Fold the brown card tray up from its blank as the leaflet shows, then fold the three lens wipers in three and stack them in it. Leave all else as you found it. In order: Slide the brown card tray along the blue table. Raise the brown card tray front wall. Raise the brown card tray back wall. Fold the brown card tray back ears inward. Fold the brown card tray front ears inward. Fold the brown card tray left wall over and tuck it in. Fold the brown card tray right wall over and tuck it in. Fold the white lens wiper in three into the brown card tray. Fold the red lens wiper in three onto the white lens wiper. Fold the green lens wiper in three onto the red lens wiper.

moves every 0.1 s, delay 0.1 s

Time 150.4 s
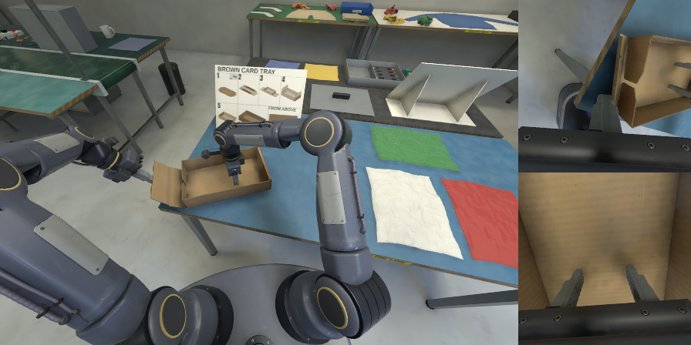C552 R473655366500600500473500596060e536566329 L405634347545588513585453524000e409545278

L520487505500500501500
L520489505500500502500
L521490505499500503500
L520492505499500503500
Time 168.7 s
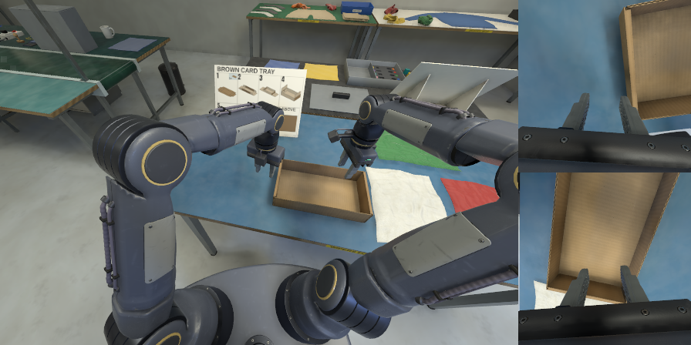C552 R570622349500600500486500599044e579537275 L501630352500600500588500453042e460545293

L456497488500516500500
L457498488499516500500
L460499489499515501500
L461499489500515501500
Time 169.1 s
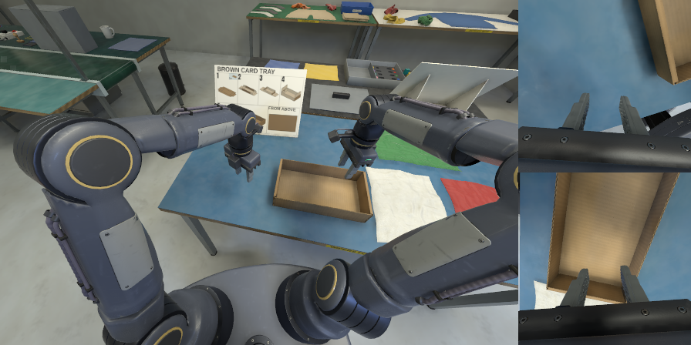C552 R570622349500600500486500599044e579537275 L483629348500600500576500434042e447540287

L461499489500515500500
L460499489500515500500
L459499489500515500500
L459499488500515500500
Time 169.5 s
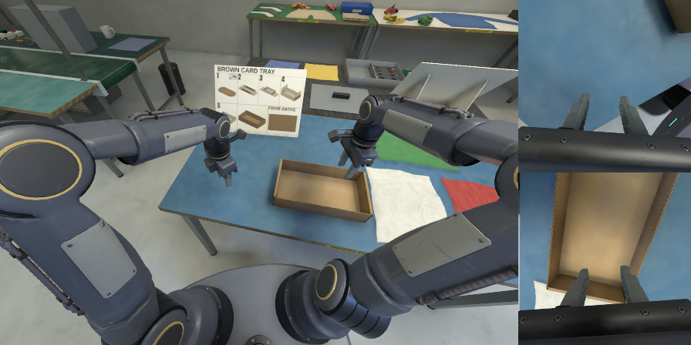C552 R570622349500600500486500599044e579537275 L467629343500600500560500420042e436537281

L459499488500515500500
L459499489500515500500
L464499490500513501500
L469499491500511501500
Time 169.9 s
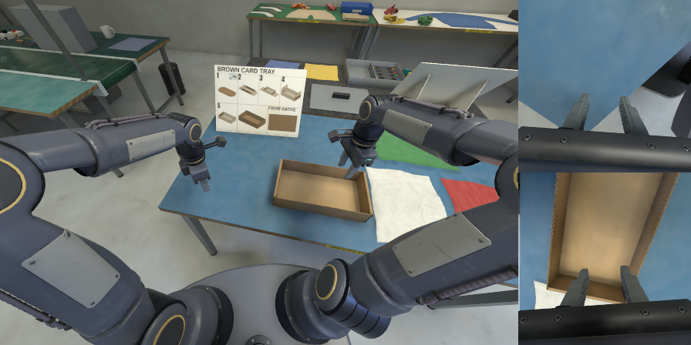C552 R570622349500600500486500599044e579537275 L451629339500600500541500409042e427536274

L476499493500509500500
L482500495500507500500
L491500497
hold
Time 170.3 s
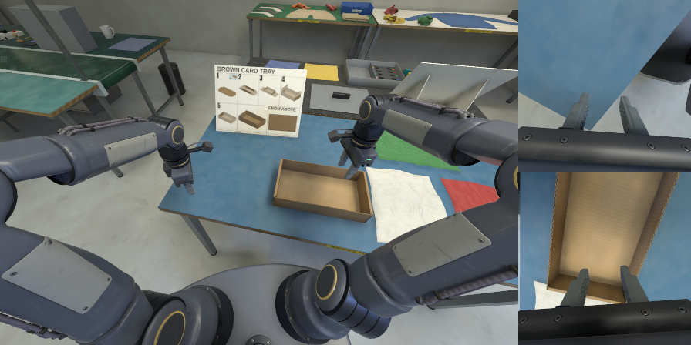C552 R570622349500600500486500599044e579537275 L442629337500600500530500405042e423536269

L500499499
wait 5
L501500499
hold
hold
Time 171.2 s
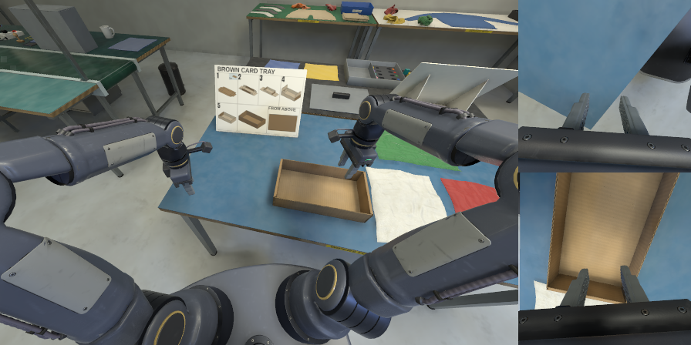C552 R570622349500600500486500599044e579537275 L442629337499600500530500405042e423536269

hold
R500498499 L499497499
R500492499e501493501 L499492499e502492501
R499484499e501485502 L500484499e502484502
R500477499e501478501 L500477500e501478501
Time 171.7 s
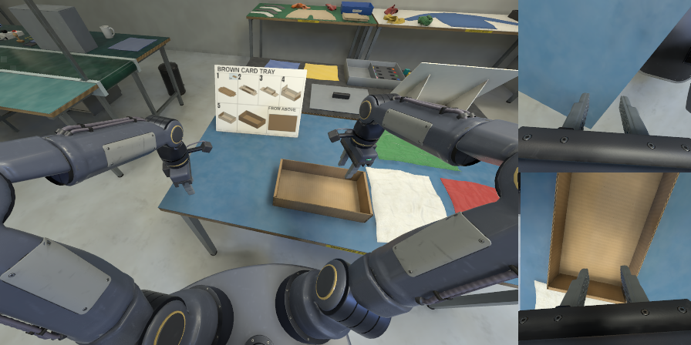C552 R570621349500600500486500599044e579537275 L442629336499600500530500405042e423535268

R500473499e500477500 L500473499e500477500
R500471499e499477499 L499471499e500477499
R499475499e500478500 L500475499e500478500
R499479499e500479502 L500479499e501479502
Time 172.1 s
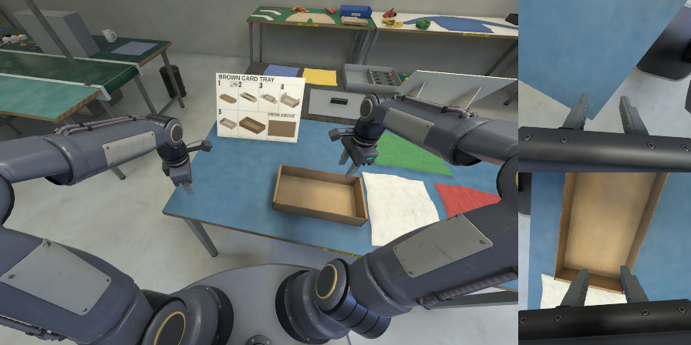C552 R570620349500600500486500599044e579537275 L442627337499600500530500405042e423535268

R500479499e500479502 L500479499e501479502
R500478499e500478501 L500478499e500478501
R500477499e500478501 L499477499e500478501
R500478499e500478501 L499478499e500478502
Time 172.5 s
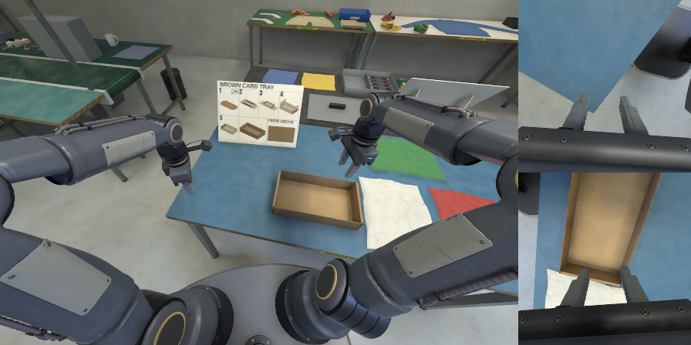C552 R570620349500600500486500599044e579537275 L442628337499600500530500405042e423535268

R500482499e501479503 L500482499e501479503
R500490499e501486503 L500491499e501485504
L500497499
hold
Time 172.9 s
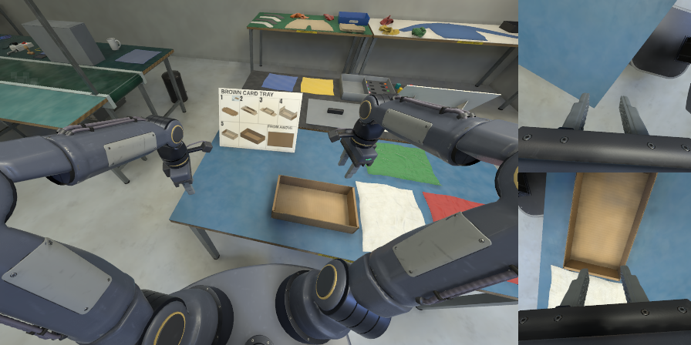C552 R570622349500600500486500599044e579537275 L442629337499600500530501405042e423535269

hold
hold
hold
B500500495
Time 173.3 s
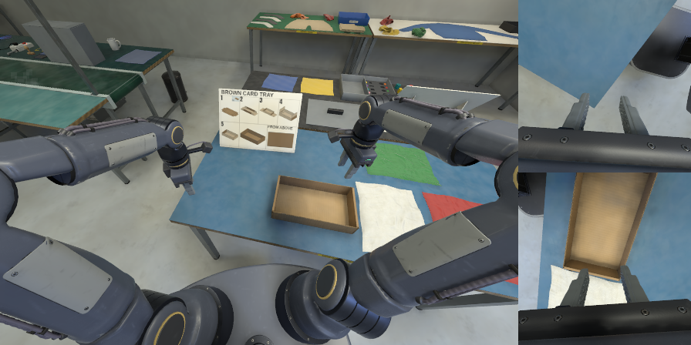C552 R570622349500600500486500599044e579537275 L442629337499600500530500405042e423535269

B500500482
B500500464
B500500447
B500500437
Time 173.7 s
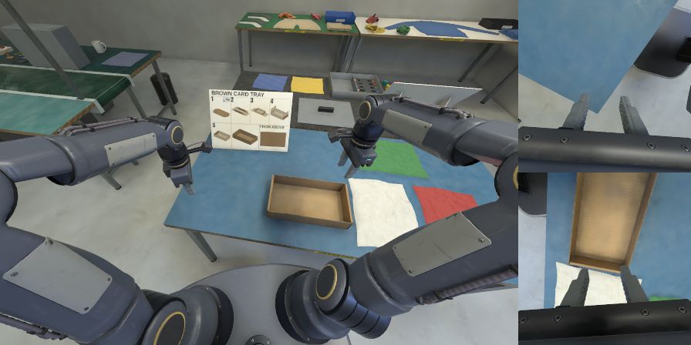C552 R570622349500600500486500599044e579537277 L442629337500600500530500405042e423535267

B500500432
B500500433
B500500440
B500500451
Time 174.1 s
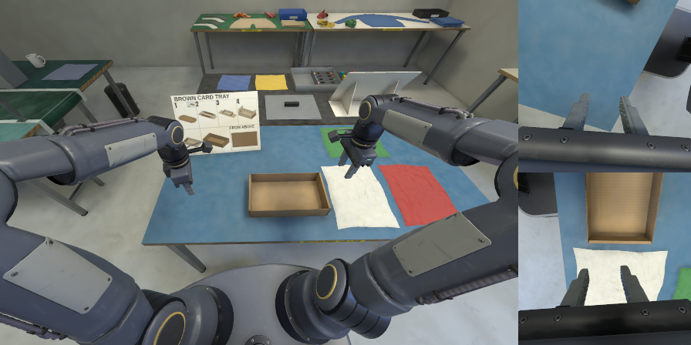C552 R570622349500600500486500599044e578537277 L442629337499600500530500405042e423535267

B500500468
B500499484
B501495497
B502488501
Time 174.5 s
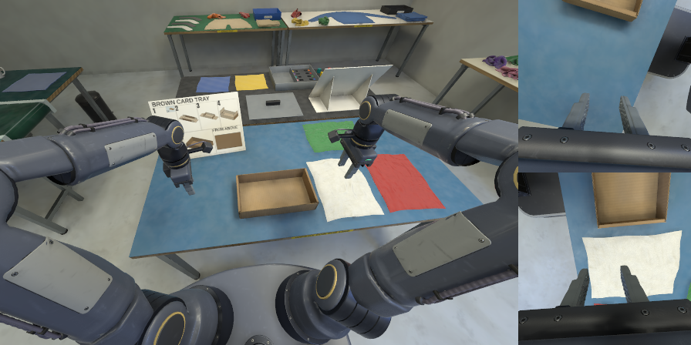C552 R570622349500600500486500599044e579537275 L442629337499600500530500405042e423535269

B503478501
R502500499 B504468500
B505459500
B506451499
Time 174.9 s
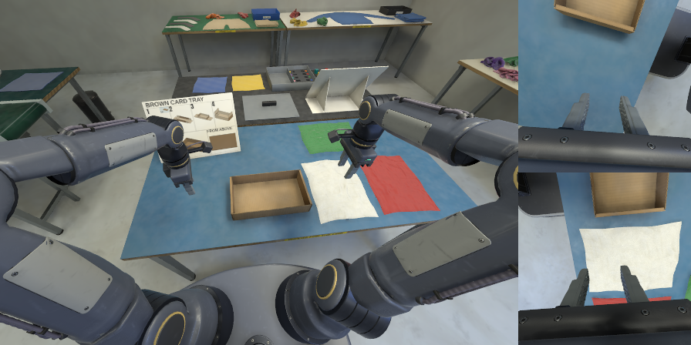C552 R571622349500600500486500599044e578537275 L442629337500600500530500405042e422535268

B506445499
R501500499 B507440500
B508434500
B509431500
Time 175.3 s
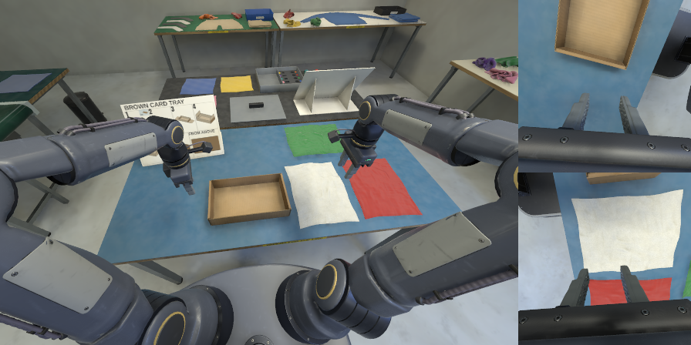C552 R570622349500600500486500599044e576537275 L442629337500600500530501405042e420535268

B509429499
B509428499
B509426499
B509429500
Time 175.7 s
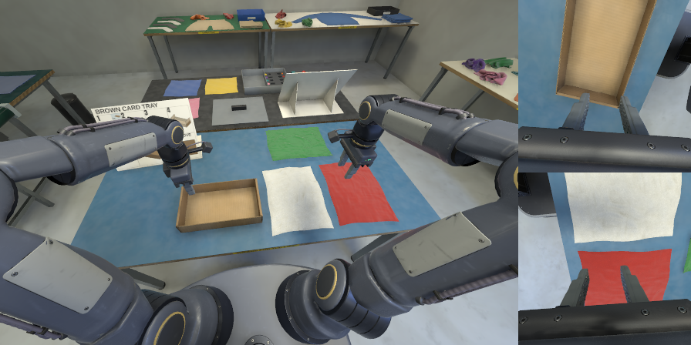C552 R570622349500600500486500599044e576537274 L442629337500600500530500405042e420535268

B508434500
B508438500
B507442499
B507448499
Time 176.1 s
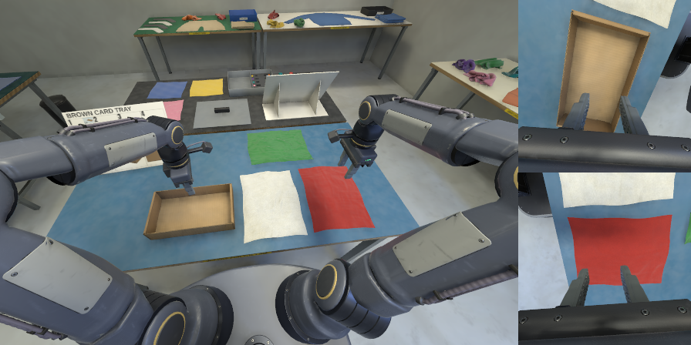C552 R570622349500600500486500599044e576537274 L442629337499600500530501405042e420535268

B506455500
B505464500
B503473500
B502483500
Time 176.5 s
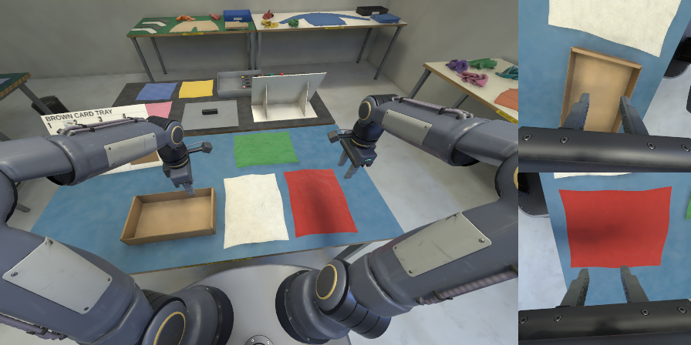C552 R570622349499600500486500599044e577537275 L441629336499600500530500405042e421535268

hold
hold
hold
hold
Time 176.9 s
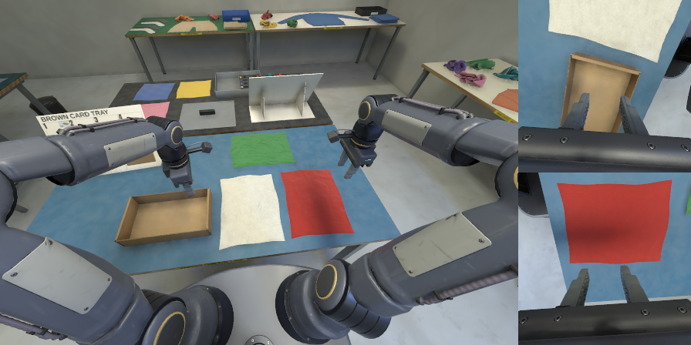C552 R570622349500600500486500599044e579537275 L441629336499600500530500405042e423535269

hold
hold
hold
hold
R489502496 L504504497
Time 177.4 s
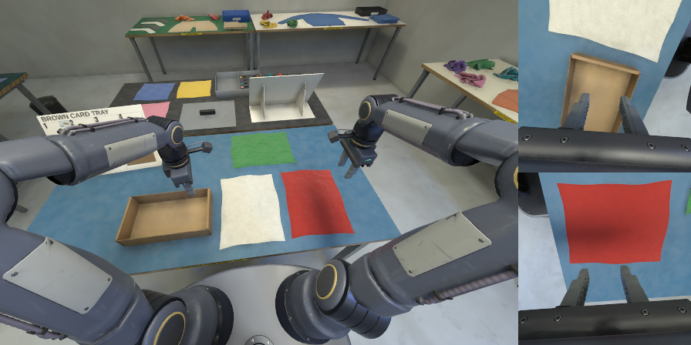C552 R570622349500600500486500599044e579537275 L442629337499600500530500405042e423535269

R477506494 L509508496500501500500
R463511491 L515514494500502500500
R455514490 L518519493500503500500
R452517489 L520521492500503500500
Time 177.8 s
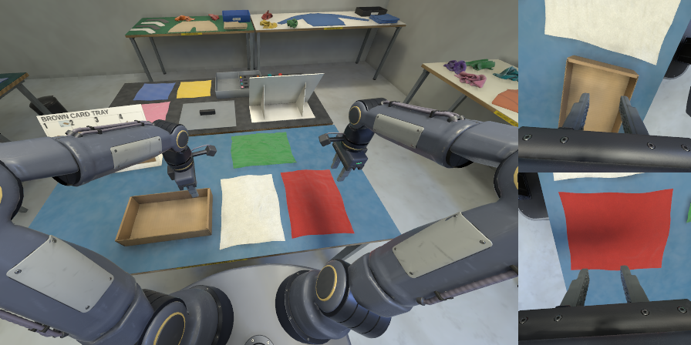C552 R562624347500600500486500599044e578537276 L445632336499600500529501404042e424536270

R455519489 L519521493500503500500
R458521489 L517521493500503499500
R460522490 L516522493500503499500
R462523491 L515522494500503500500
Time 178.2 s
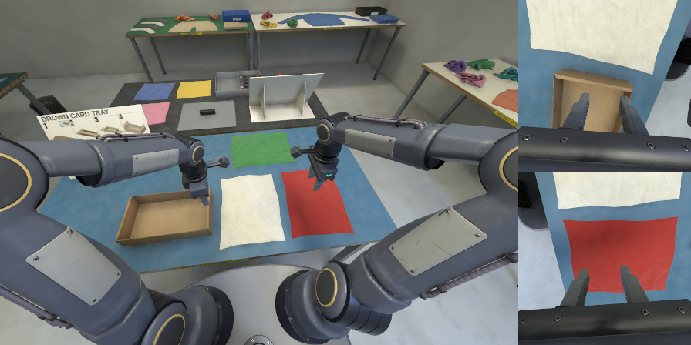C552 R544632343500600500486500599044e577538282 L453642333499600500525500403042e427537275

R465524492 L515523494500503500500
R470525493 L513523495
R472526493 L511523495500502500500
R475528493 L509523495500503500500
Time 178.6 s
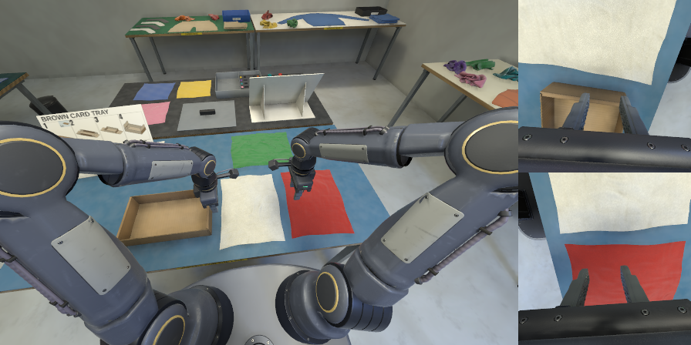C552 R529643340500600500486500599044e574541292 L459651331500600500521500402042e431539282

R478528494 L508523496500503499500
R481529495 L507524497500503499500
R484530496 L505524497500503500500
R488530497 L504524498501503500500
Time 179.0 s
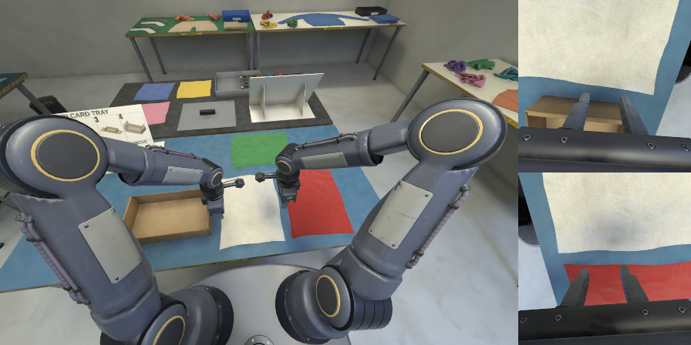C552 R520655337500600500486500599044e569545304 L463661330500600500517500401042e434542289

R491530497 L502524498501503500500
R495531497 L501524498
R497532498e489517523 L500525499
R499531499e490518522 L500523499
